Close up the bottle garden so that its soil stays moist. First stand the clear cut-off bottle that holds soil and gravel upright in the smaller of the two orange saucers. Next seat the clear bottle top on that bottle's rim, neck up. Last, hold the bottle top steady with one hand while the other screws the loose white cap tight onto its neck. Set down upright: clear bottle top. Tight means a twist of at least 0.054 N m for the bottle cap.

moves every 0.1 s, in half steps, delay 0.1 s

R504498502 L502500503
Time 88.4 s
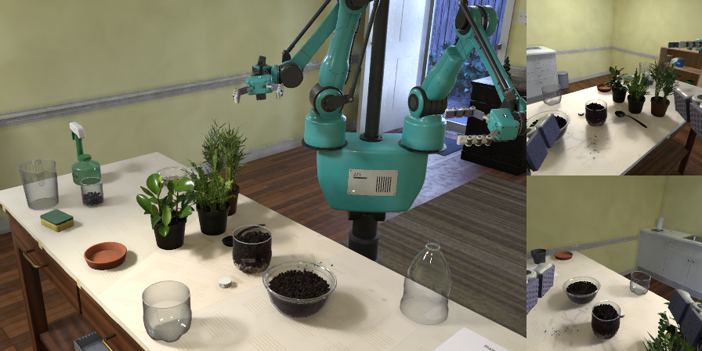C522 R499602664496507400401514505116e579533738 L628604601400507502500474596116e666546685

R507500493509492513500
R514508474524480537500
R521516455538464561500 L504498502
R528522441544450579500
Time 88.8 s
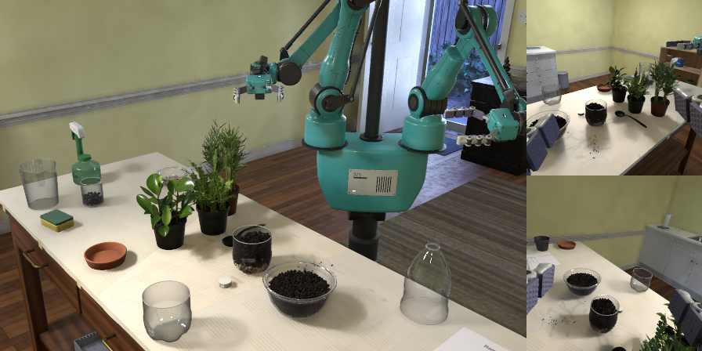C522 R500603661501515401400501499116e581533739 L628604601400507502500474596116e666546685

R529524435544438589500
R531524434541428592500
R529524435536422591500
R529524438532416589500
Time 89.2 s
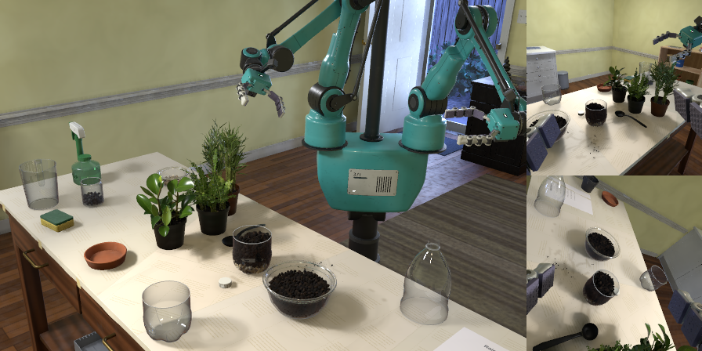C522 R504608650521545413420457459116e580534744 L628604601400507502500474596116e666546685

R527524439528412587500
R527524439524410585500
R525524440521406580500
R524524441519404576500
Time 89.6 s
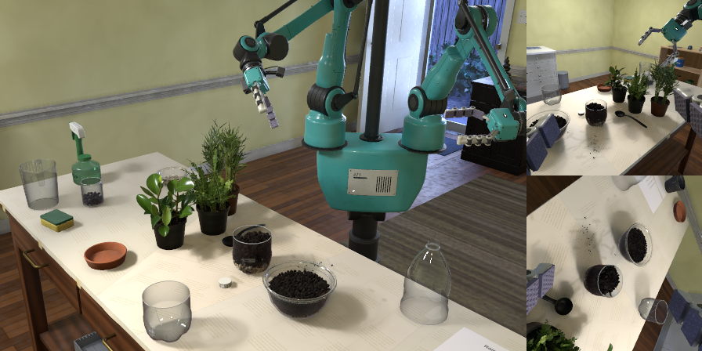C522 R509613638530572437481440422116e571532743 L628604601400507502500474596116e666546685

R520526444517402573500
R519528445514400569500
R517532446515398567500
R515534447515396567500
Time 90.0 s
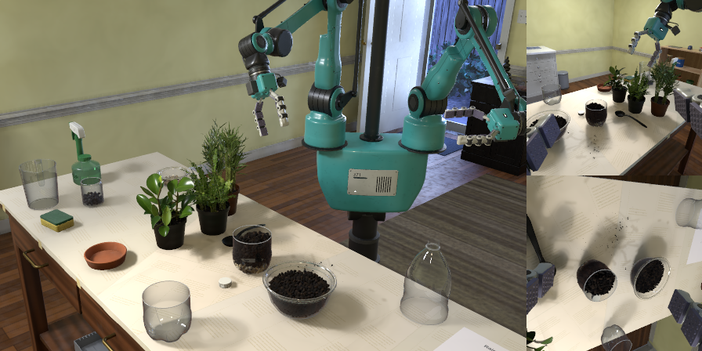C522 R512618628524590463553456428116e562531737 L628604601400507502500474596116e666546685

R513538446517394566500
R511540447518394565500
R509542448522394562500
R508544450523396561500
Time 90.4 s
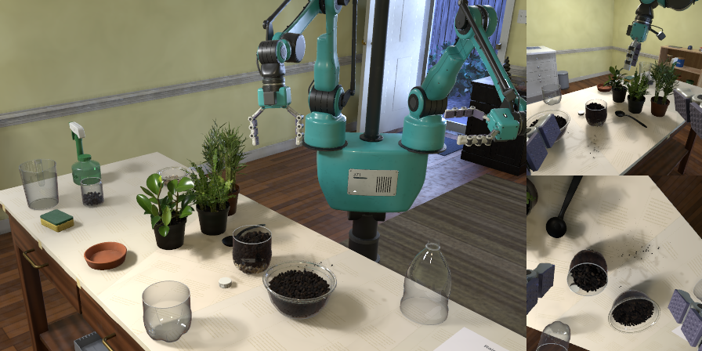C522 R514625618504598482597492476116e557532726 L628604601400507502500474596116e666546685

R507548448528396561500
R505550449531396559500
R504552447535396561500
R504552447539398560500
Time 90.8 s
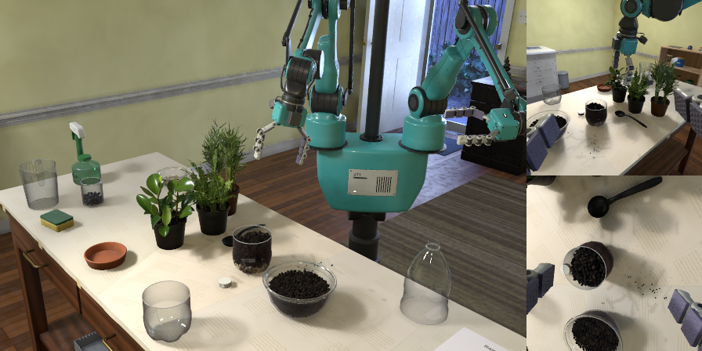C522 R514634609475597493588526539116e556535714 L628604601400507502500474596116e666546685

R504552447543402563500
R505552446548404562500
R504554445552408564500
R505556442558414567500
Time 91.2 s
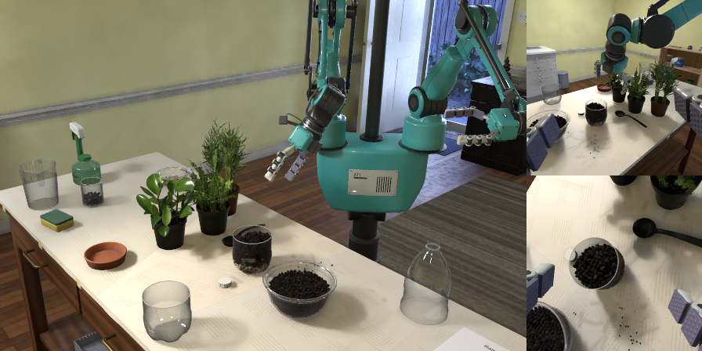C522 R514645598442581492529531591116e559542695 L628604601400507502500474596116e666546686

R505550446556426564500
R506542455551440555500
R505528471536460541500
R503514486
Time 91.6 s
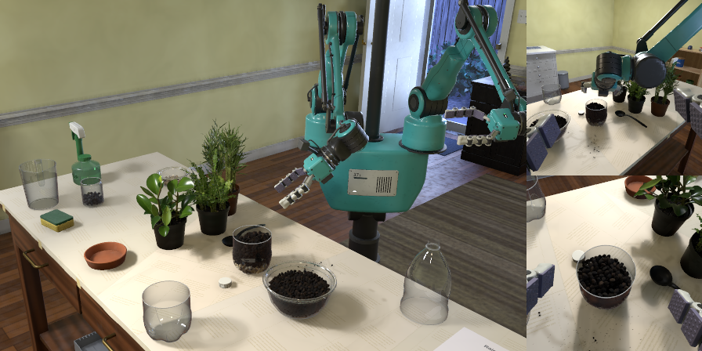C522 R515653589421560486485503599116e564552680 L628604601400507502500474596116e666546686

hold
R503498501501498502500
hold
hold
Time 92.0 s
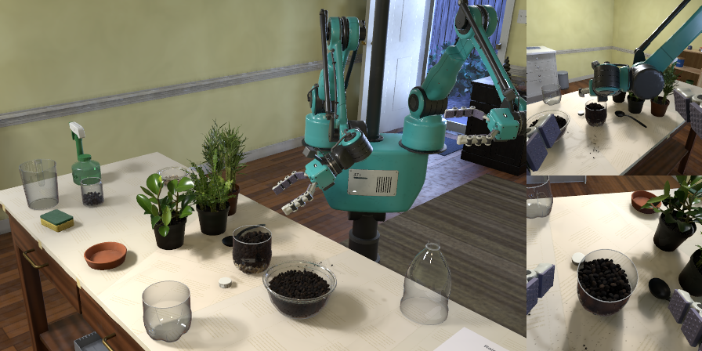C522 R515654589419557485482500598116e565554678 L628604601400507502500474596116e666545686

R504500502 L504502502
R502508503e495524484 L504510502e497520485
R502524503e495540484 L504526502e497536485
R501542502e493558483 L504544502e496552483
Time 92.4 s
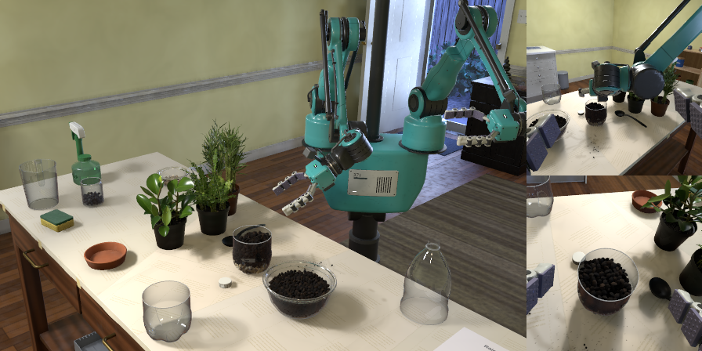C522 R515656589419557485482500598116e565555678 L628606601400507502500474596116e666547685

R503556501e493570478 L503558501e499562479
R503560501e493572478 L503560501e497564481
R504556502e494570480 L504556502e498562482
R502550503e495566484 L502550503e497560485
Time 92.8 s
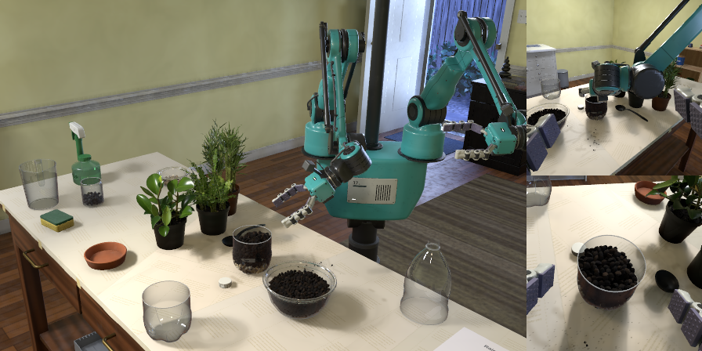C522 R515666589419557485482500598116e565565677 L628616601400507502500474596116e666557684

R502548503e493566486 L502548503e497560488
R502540503e493562490 L502542503e495558492
R503526501e495548492 L504528502e495544492
Le496528491
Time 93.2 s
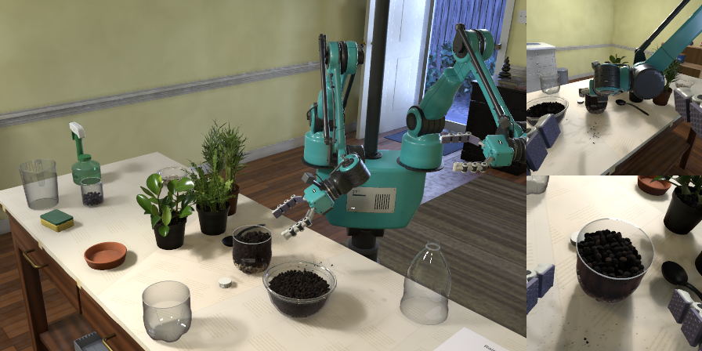C522 R515673589419557485482500598116e565571677 L628623601400507502500474596116e666563685

hold
hold
hold
R487508499
R473518496
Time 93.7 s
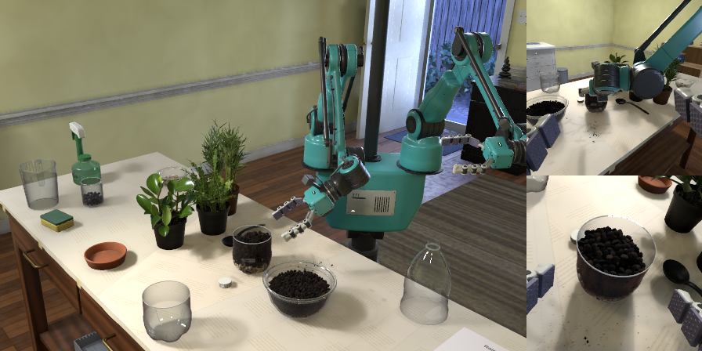C522 R515674589419557485482500598116e565574678 L628624601400507502500474596116e666566685

R456528491
R447534489
R448534491
R454530492
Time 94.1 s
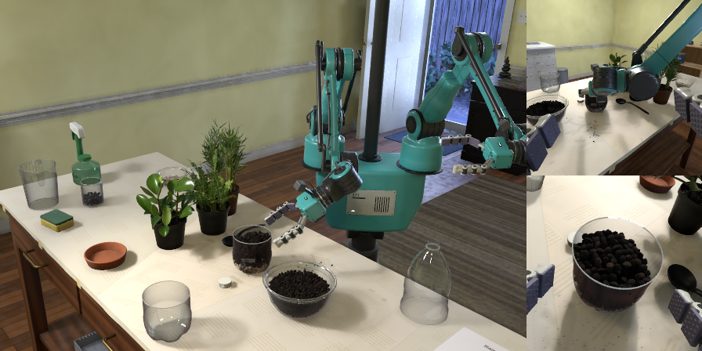C522 R507679587419557485482500598116e561578674 L628624601400507502500474596116e666566685

R459528496
R461526495
R465524497
R471522495500500500464
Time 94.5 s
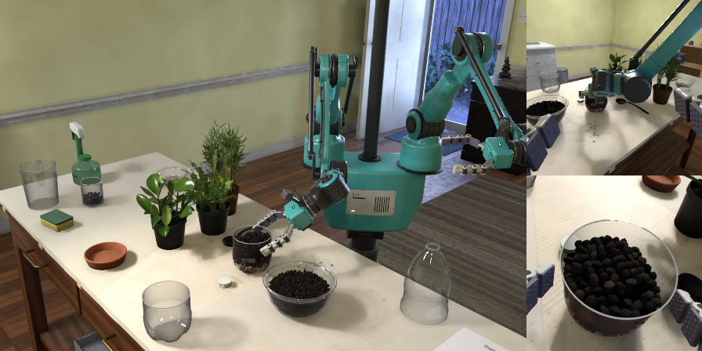C522 R500684585419557485482500598116e558581671 L628624601400507502500474596116e666566685

hold
hold
hold
R504498502
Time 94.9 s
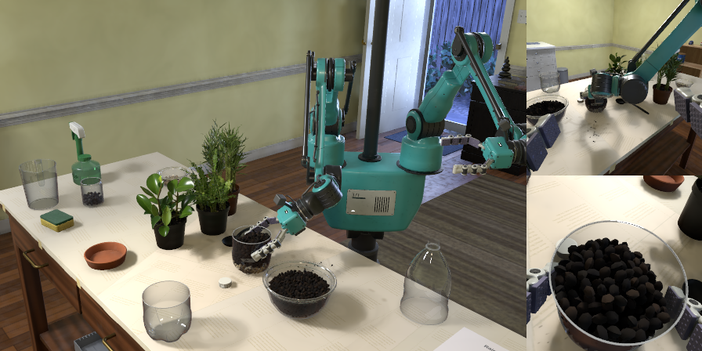C522 R496687585419557485482500598105e556583669 L628624601400507502500474596116e666566685

hold
R504498502
hold
hold
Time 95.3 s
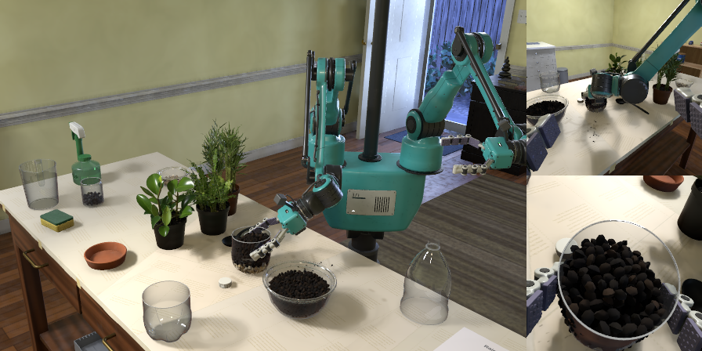C522 R497686585419557485482500598093e556582670 L628624601400507502500474596116e666566685

hold
hold
hold
hold
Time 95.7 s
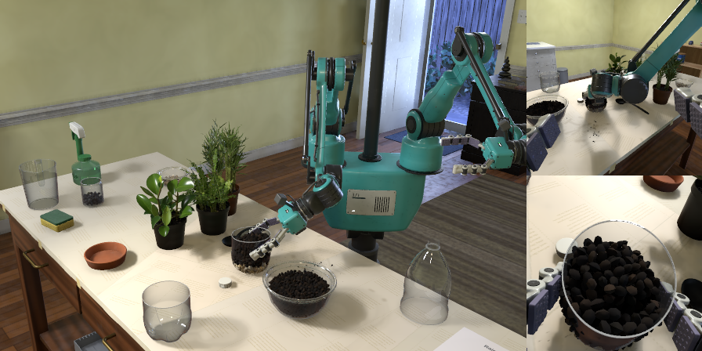C522 R497686585419557485482500598090e556582670 L628624601400507502500474596116e666566685

R501480502
R497458499
R480432494
R460420490498502501500
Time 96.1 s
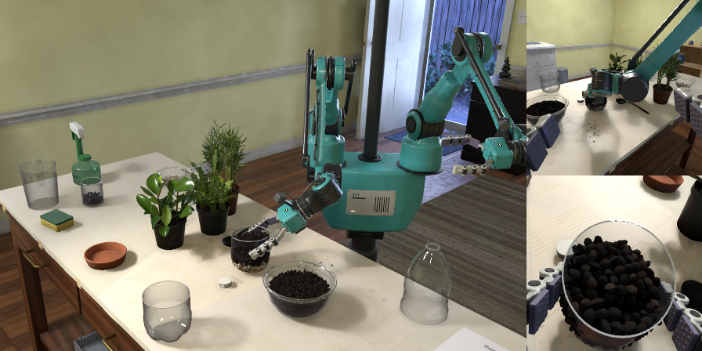C522 R496684584420558485482499598089e556581671 L628624600400507502500474596116e666566685

R426438479498504501500
R401464469498506501500 L502498503
R382484462499506503500
R379490462499506503500
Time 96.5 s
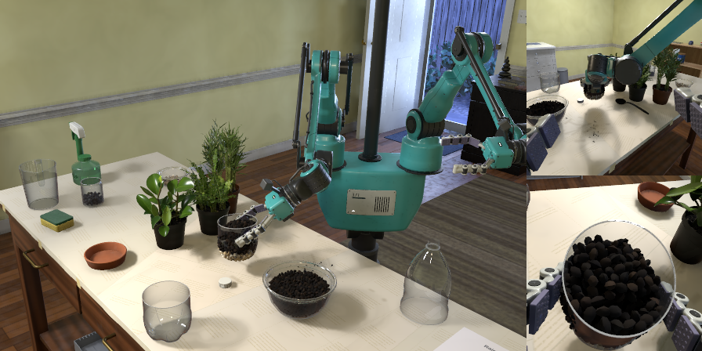C522 R485674581420558487484500599089e552578674 L628624601400507502500474596116e666566686

R379490465499506503500
R381490468498506501500
R378492467497506502500
R378494467497506502500
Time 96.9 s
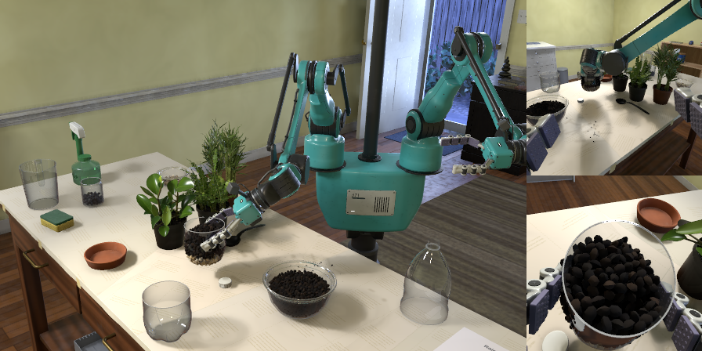C522 R461674573419558491489499599089e540588668 L628624601400507502500474596116e666566686

R377494473499506503500
R378494482499508503500
R376494497499508503500
R377494513499508503500
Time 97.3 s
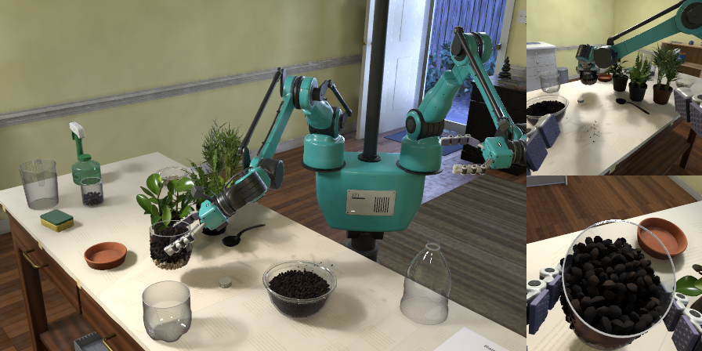C522 R439674568419558495494500600089e530600664 L628624601400507502500474596116e666566686

R383494529499508503500
R393494537498508501500
R417494533498508501500
R441494527
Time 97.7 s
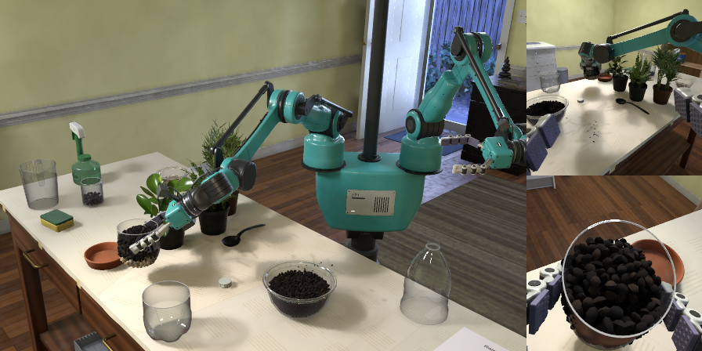C522 R420674571419558499499500600089e523607664 L628624601400507502500474596116e666566686

R470494517
hold
hold
hold
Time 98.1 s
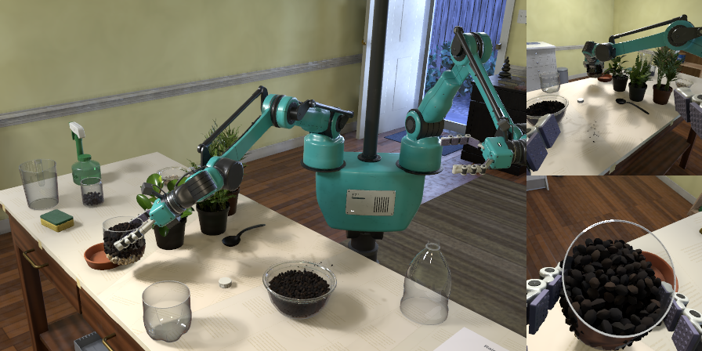C522 R412674574419558501501500600089e519610665 L628624601400507502500474596116e666566686

hold
hold
hold
hold
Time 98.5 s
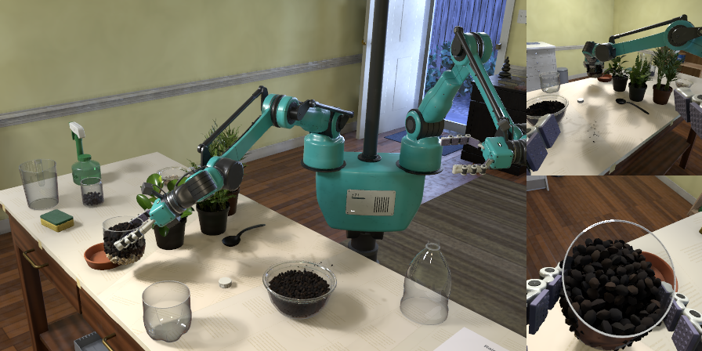C522 R412674574419558501501500600089e519610665 L628624601400507502500474596116e666566686

R504492502499500503500
hold
hold
hold
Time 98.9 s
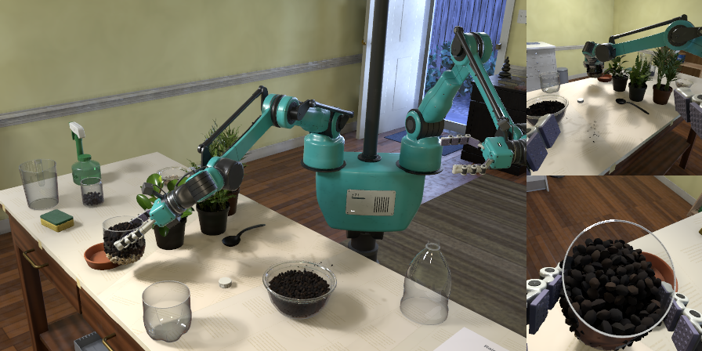C522 R412674574418557501501500600089e519610665 L628624601400507502500474596116e666566686

hold
hold
hold
hold
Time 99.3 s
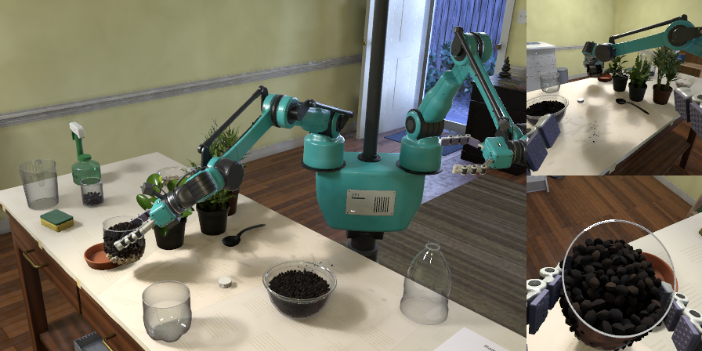C522 R412674574418557501501500600089e519610665 L628624601400507502500474596116e666566686

R504494502
hold
hold
hold
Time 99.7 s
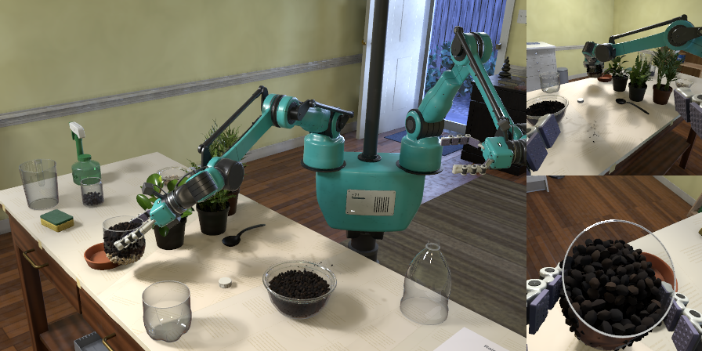C522 R412674574418557501501500600089e519610665 L628624601400507502500474596116e666566686

hold
hold
hold
hold
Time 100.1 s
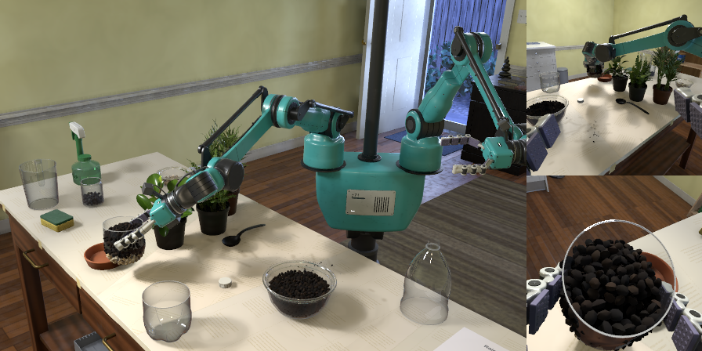C522 R412674574418557501501500600089e519610665 L628624601400507502500474596116e666566686

hold
hold
hold
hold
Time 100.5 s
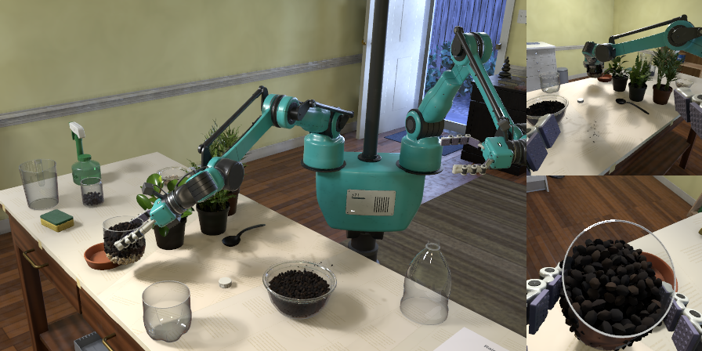C522 R412674574418557501501500600089e519610665 L628624601400507502500474596116e666566686

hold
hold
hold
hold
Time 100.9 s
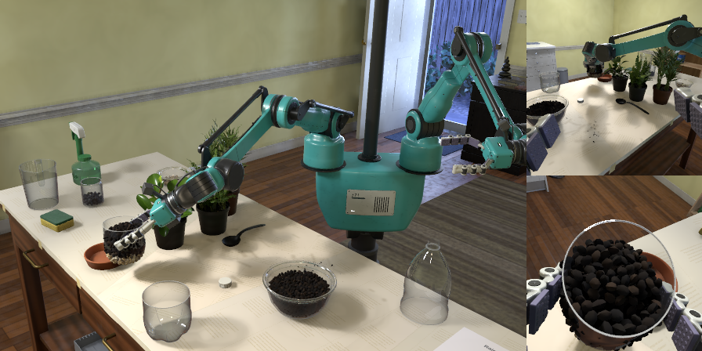C522 R412674574418557501501500600089e519610665 L628624601400507502500474596116e666566686

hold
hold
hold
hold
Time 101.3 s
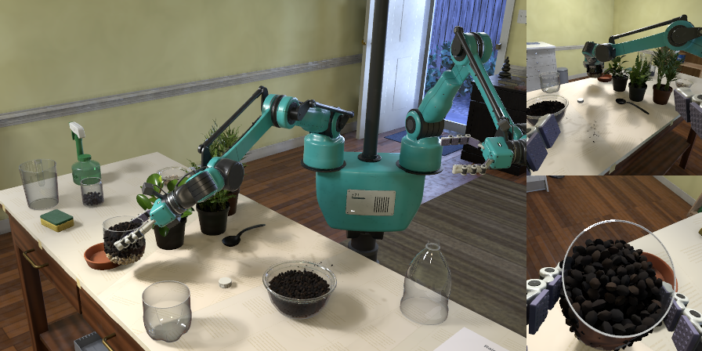C522 R412674574418557501501500600089e519610665 L628624601400507502500474596116e666566686

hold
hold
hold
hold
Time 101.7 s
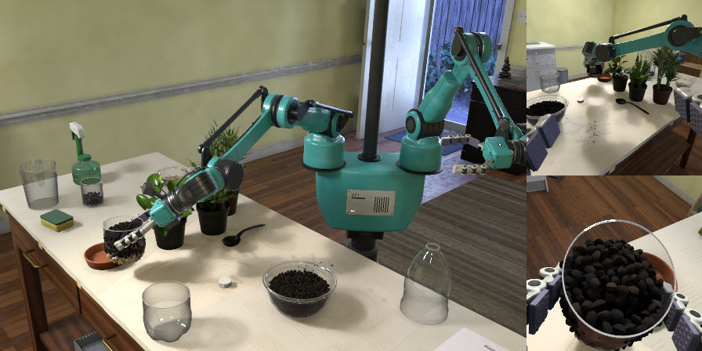C522 R412674574418557501501500600089e519610665 L628624601400507502500474596116e666566686

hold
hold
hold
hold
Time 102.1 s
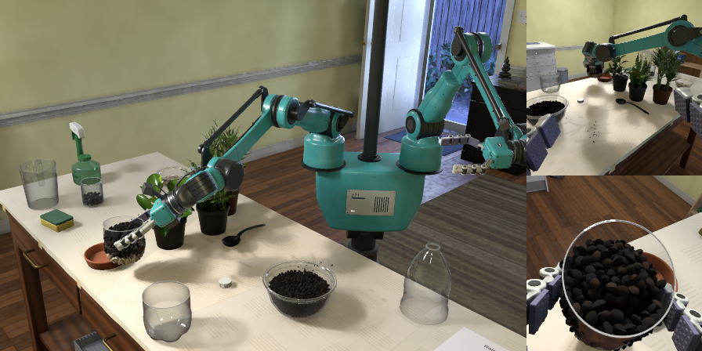C522 R412674574418557501501500600089e519610665 L628624601400507502500474596116e666566686

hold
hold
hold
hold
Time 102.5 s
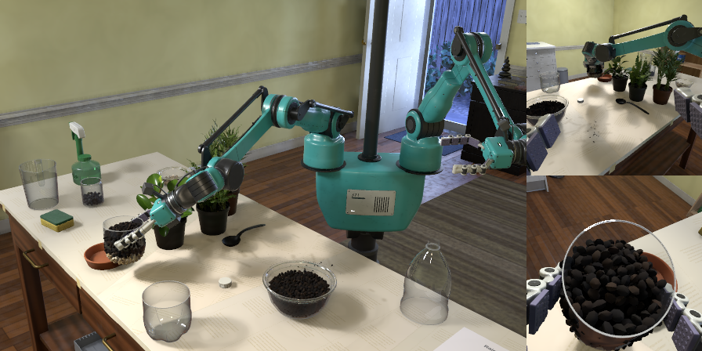C522 R412674574418557501501500600089e519610665 L628624601400507502500474596116e666566686

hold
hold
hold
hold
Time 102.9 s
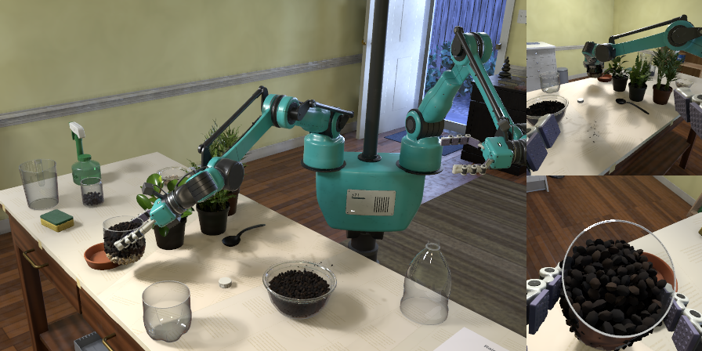C522 R412674574418557501501500600089e519610665 L628624601400507502500474596116e666566686

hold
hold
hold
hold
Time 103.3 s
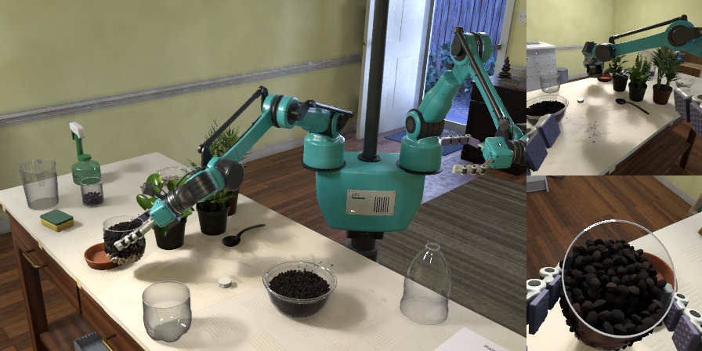C522 R412674574418557501501500600089e519610665 L628624601400507502500474596116e666566686

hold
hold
R487494513500502500500
R471496526500504500500
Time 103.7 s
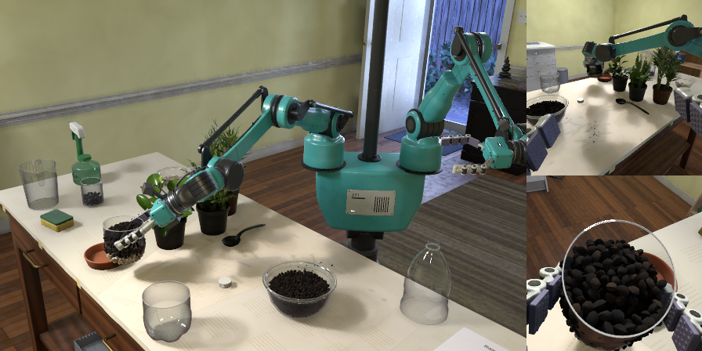C522 R412674574418557501501500600089e519610665 L628624601400507502500474596116e666566686

R450496544498508501500
R438498555498510501500
R438500559498512501500
R445504555498510501500
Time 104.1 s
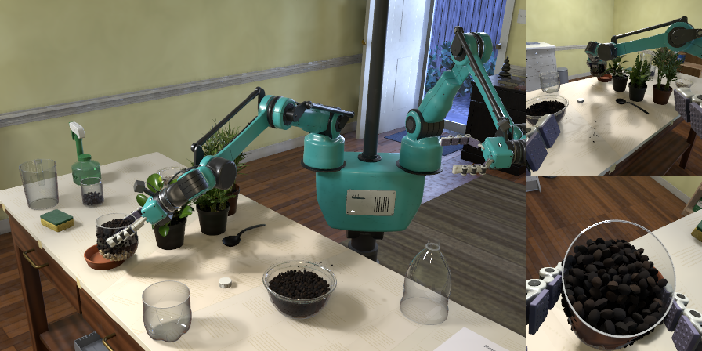C522 R405674580418558504505500600089e516612667 L628624601400507502500474596116e666566686

R458512549499510503500
R467518541501508502500
R478526529500506500500
R489532517
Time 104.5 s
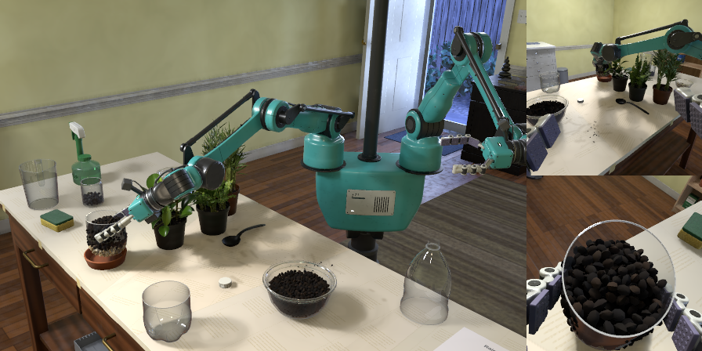C522 R396677588419557509511500599089e512614669 L628624601400507502500474596116e666566686

R497530507
R504526499
R517512486500498500500
R534504471500494500500
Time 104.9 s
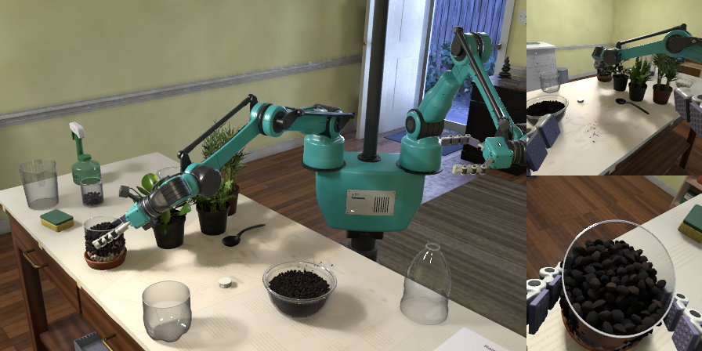C522 R394683590419557510513500599089e510619668 L628624601400507502500474596116e666566685

R551500454500490500500
R563500442498488501500
R571500437497486499500
R574498437496486498500
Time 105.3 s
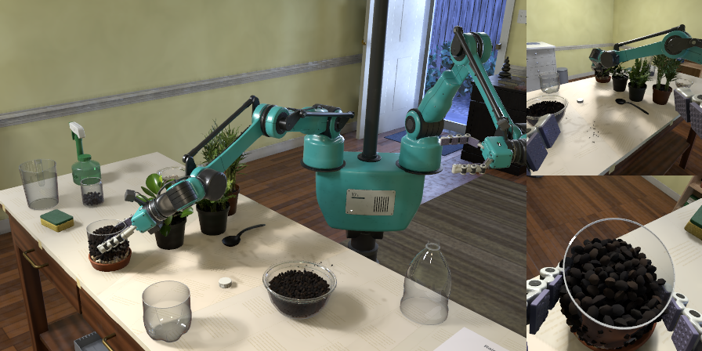C522 R401684583418557507508499600089e514618666 L628624601400507502500474596116e666566685

R574496445499488498500
R579498446498490497500
R584496452
R589496456498494501500
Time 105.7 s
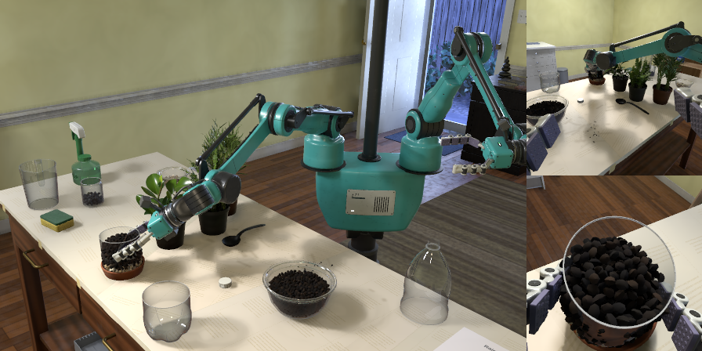C522 R411684575418557501501500600089e518616664 L628624601400507502500474596116e666566685

R594496465
R596496475500496500500
R598496489500496500500
R597496501
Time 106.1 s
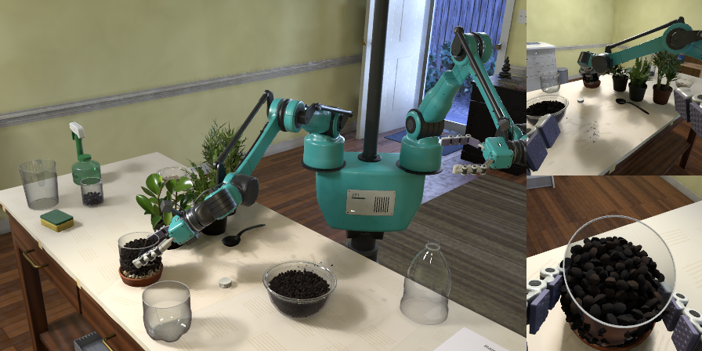C522 R426684569418557499499500600089e525611661 L628624601400507502500474596116e666566685

R595496517500496500500
R592496528
R592496538
R586494544500498500500
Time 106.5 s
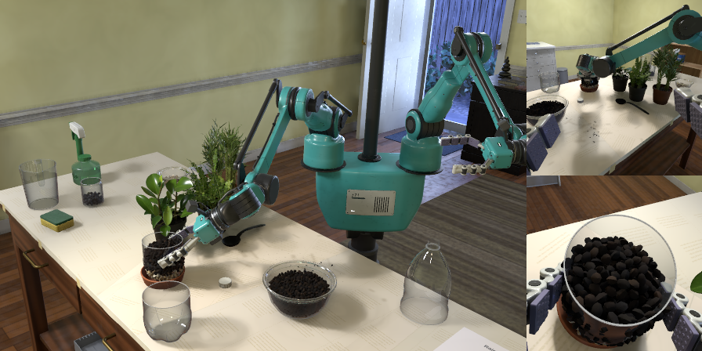C522 R442684570418557496496500600089e532602663 L628624601400507502500474596116e666566686

R587496546
R586494544500498500500
R588496543502498499500
R588496543502498499500
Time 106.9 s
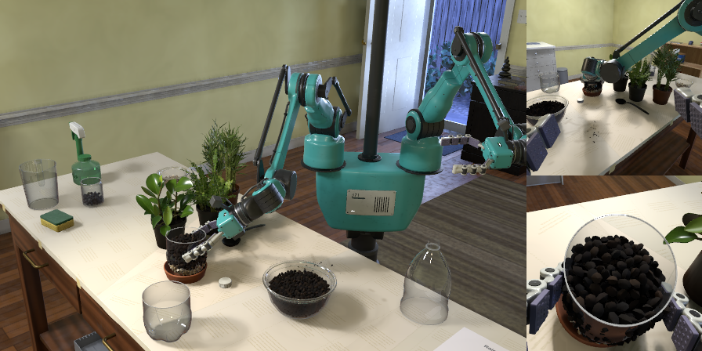C522 R456684577418556495494501600089e538592666 L628624601400507502500474596116e666566686

R589496542502498499500
R588496540500498500500
R588496540500498500500
R586494537500496500500
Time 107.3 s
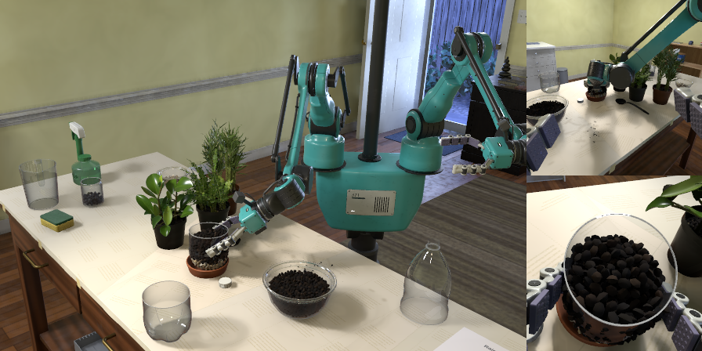C522 R471684584418557494493500600089e545585669 L628624601400507502500474596116e666566686

R577494533
R561496527
R536498515
R512502507500500500527
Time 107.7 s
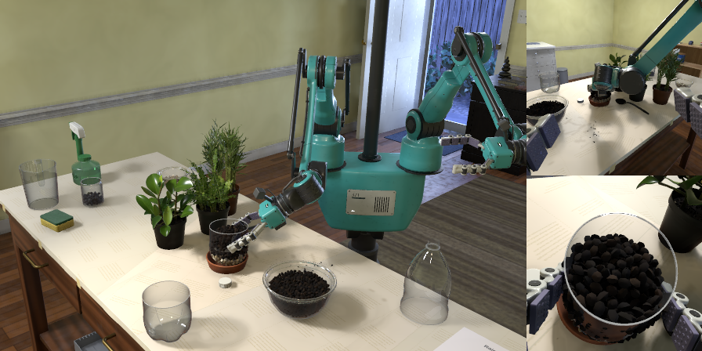C522 R484684590418557492491500600089e551581672 L628624601400507502500474596116e666566686

hold
R498502501
R498500501
hold
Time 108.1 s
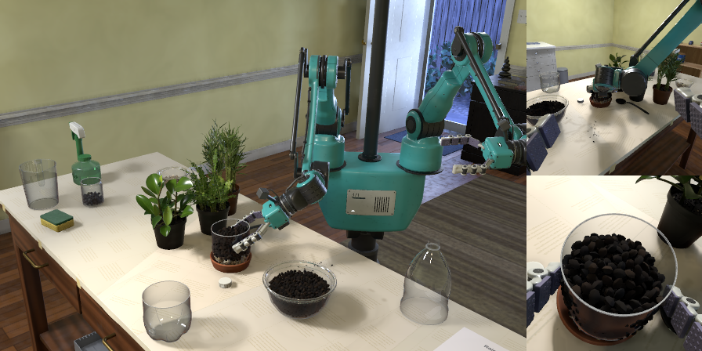C522 R485684591418557492491500600113e551581672 L628624601400507502500474596116e666566686

R498500501
hold
hold
hold
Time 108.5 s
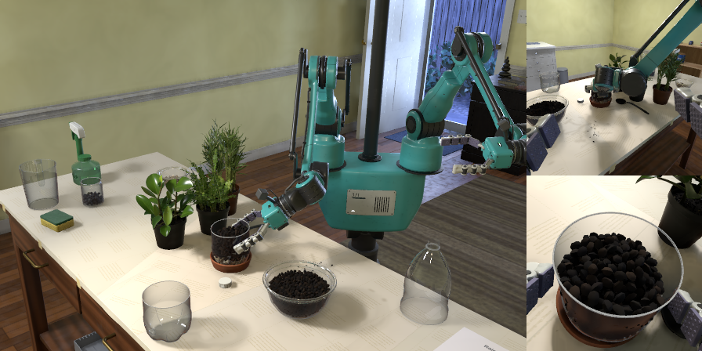C522 R484685590418557492491500600116e551581671 L628624601400507502500474596116e666566686

hold
hold
R505496504
R505494504
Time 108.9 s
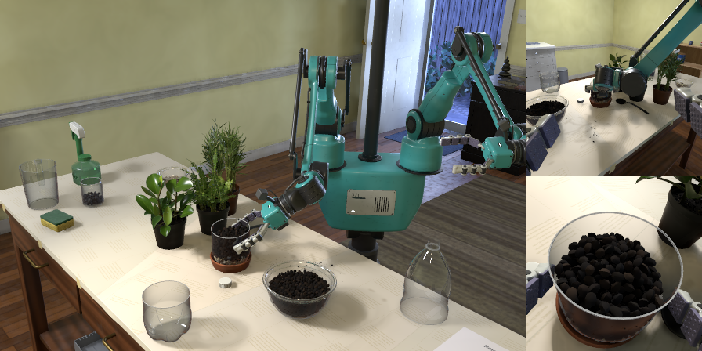C522 R484685591418557492491500600116e551581671 L628624601400507502500474596116e666566686

hold
hold
hold
hold
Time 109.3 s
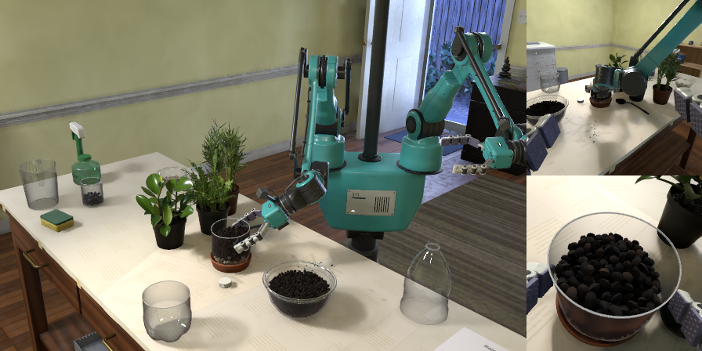C522 R485684591418557492491500600116e551581672 L628624601400507502500474596116e666566686

hold
hold
hold
hold
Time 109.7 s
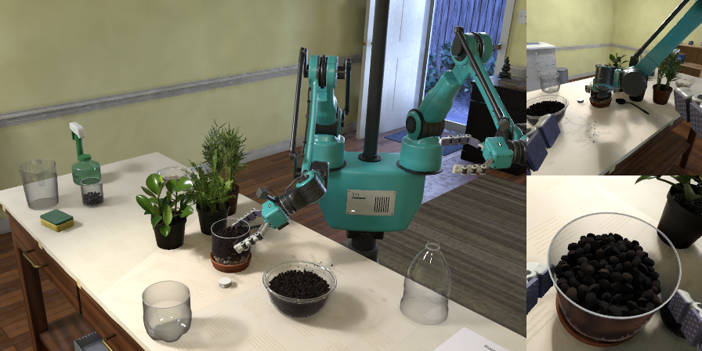C522 R485684591418557492491500600116e551581672 L628624601400507502500474596116e666566686

hold
hold
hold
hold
